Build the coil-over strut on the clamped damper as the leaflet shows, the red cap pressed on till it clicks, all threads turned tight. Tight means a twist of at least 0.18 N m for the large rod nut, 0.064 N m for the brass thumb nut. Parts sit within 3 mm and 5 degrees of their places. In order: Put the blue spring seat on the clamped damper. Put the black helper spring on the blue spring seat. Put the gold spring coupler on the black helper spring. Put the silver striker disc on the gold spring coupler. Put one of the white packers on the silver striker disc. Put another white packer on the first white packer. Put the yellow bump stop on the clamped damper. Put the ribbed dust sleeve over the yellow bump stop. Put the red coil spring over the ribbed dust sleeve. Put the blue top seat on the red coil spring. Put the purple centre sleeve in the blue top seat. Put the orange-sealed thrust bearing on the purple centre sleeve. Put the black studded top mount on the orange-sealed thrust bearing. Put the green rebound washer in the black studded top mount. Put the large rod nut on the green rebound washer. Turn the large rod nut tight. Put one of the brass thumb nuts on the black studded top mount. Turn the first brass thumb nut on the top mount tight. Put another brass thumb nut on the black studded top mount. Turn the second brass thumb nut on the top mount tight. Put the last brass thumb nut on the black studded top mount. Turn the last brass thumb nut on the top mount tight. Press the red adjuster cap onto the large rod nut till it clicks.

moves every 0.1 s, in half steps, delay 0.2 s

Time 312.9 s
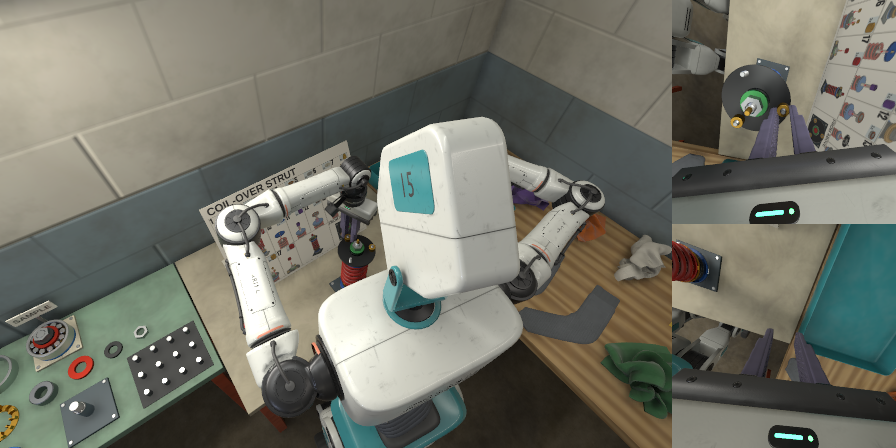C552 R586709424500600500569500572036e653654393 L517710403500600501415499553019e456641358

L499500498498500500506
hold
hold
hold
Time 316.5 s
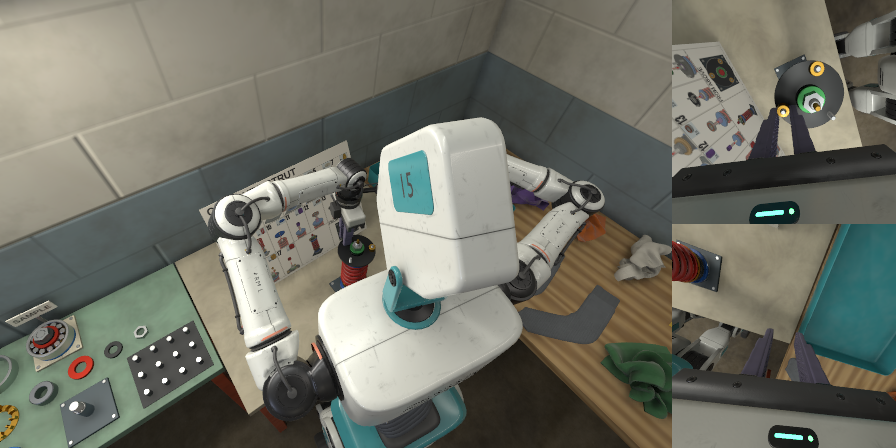C552 R586709424500600500569500572036e653655393 L514710401500600500524500403019e458628353

L505500505500610498500
L505500503500610498500e497518505
L505500503498610500500
L508500502498612500500
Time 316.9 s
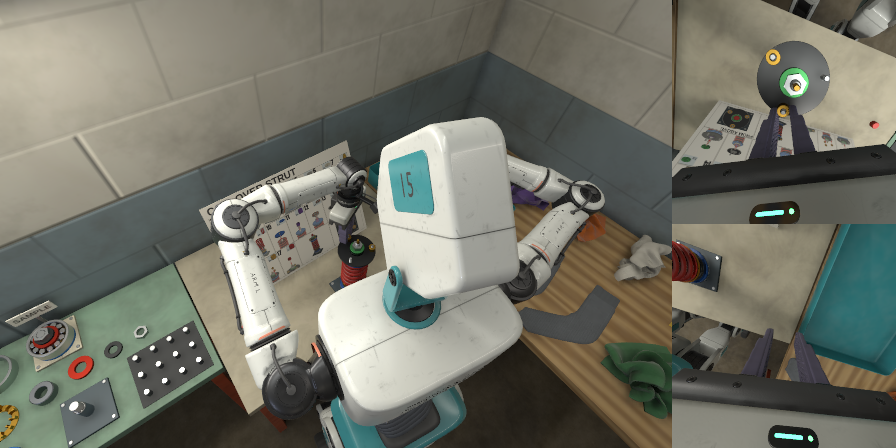C552 R586709424500600500569500572036e653655393 L514710402500600500446500416019e456634355

L508500500500612500500
L508500500500610500500
L507500498498610500500
L507500496498610500500e501512504
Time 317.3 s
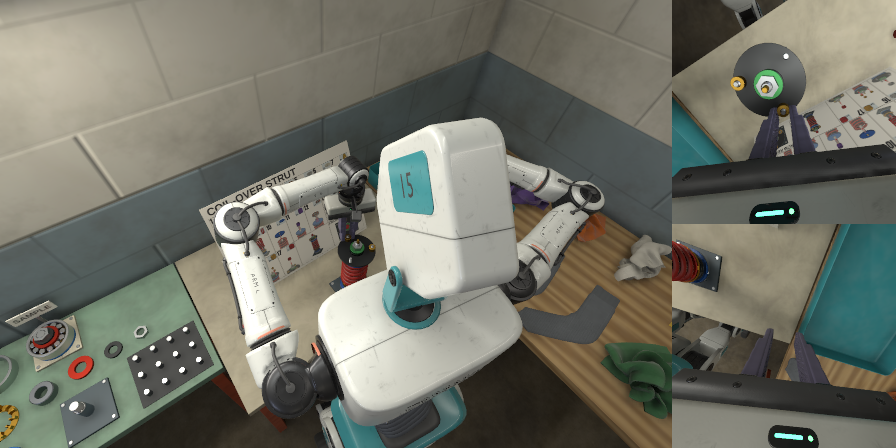C552 R586709425500600500569500572036e653655393 L515710403499600501401500483019e456638357

L505500495500594500500
L503500497500552500500
hold
hold
